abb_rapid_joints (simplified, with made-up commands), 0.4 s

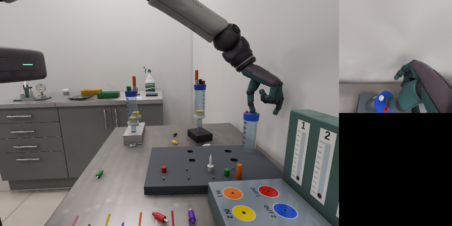R joints -25 76 4 42 -43 39 69, 758 275 157, 0 2 -100, 96 -26 0, 29, tips 16 17 125, 15 78 126, 7 44 74, -10 40 66, -21 39 59. Torso joints 882. Base. Camera 594 -337 290, -19 95 -23, 98 19 -3
MoveAbsJ [-24.6,76.0,3.9,42.4,-43.3,38.9,69.3], v10, fine, tool0;
g_MoveTo 28.9;
Set_thumb [16.2,17.0,124.8];
Set_index [15.3,77.7,125.7];
Set_middle [6.5,44.0,74.3];
Set_ring [-9.9,40.0,65.7];
Set_little [-21.3,38.8,59.5];
Set_torso [882.0];
Set_base [0.0,0.0,0.0];

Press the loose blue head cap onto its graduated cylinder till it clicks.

MoveAbsJ [-24.2,70.6,3.3,50.5,-44.5,35.1,69.7], v100, fine, tool0;
Set_thumb [16.7,17.3,124.3];
Set_index [15.4,77.7,125.7];
Set_middle [6.5,44.1,74.3];
Set_ring [-9.9,40.0,65.8];
Set_little [-21.1,39.0,58.6];
